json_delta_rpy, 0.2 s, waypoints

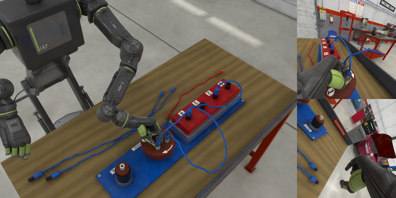R 433 -333 222, 0 -34 -94, 100 2 -1, 19, tips 15 23 124, 15 71 125, 7 43 74, -10 40 66, -21 39 59. L 665 70 133, 74 -2 -67, -12 -99 -10, 0, tips 17 -39 123, 15 -62 126, 7 -45 62, -10 -44 55, -22 -42 50. Base. Camera 1041 -312 1004, -49 44 -76, 67 75 0

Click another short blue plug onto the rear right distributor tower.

{"right": {"position": {"x": -0.3, "y": 0.3, "z": 0.2}, "rotation": {"roll": 0.4, "pitch": 0.2, "yaw": -0.3}, "thumb": {"thumb_x": 0.3, "thumb_y": -0.7, "thumb_z": -0.1}, "index": {"index_x": 0.0, "index_y": 0.4, "index_z": -0.1}, "middle": {"middle_x": 0.0, "middle_y": 0.1, "middle_z": 0.2}, "ring": {"ring_x": 0.0, "ring_y": 0.1, "ring_z": -0.4}, "little": {"little_x": 0.2, "little_y": 0.0, "little_z": 0.1}}, "left": {"rotation": {"roll": -0.5, "pitch": -0.1, "yaw": 0.1}, "grip": 0.01, "thumb": {"thumb_x": -0.5, "thumb_y": -18.5, "thumb_z": -8.0}, "index": {"index_x": 6.0, "index_y": 31.5, "index_z": -13.5}, "middle": {"middle_x": 0.0, "middle_y": -0.5, "middle_z": -0.5}, "ring": {"ring_x": -0.1, "ring_y": -0.2, "ring_z": -0.3}, "little": {"little_x": 0.0, "little_y": -1.0, "little_z": -1.0}}, "base": {"forward": 0.4, "left": -0.3, "turn_left": 0.0}}
